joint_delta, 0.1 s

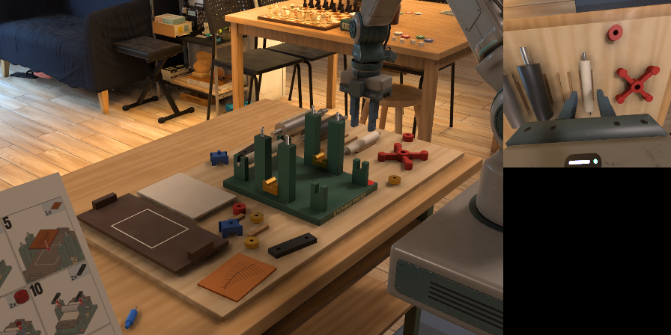R joints 23 43 -10 96 10 42 -128, 532 -267 71, -1 1 -100, -100 -1 1, 36. Torso joints 542. Base. Camera -224 935 615, 62 -66 -42, -74 -67 -2

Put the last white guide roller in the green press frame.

R503514504500501486499500 B500500500
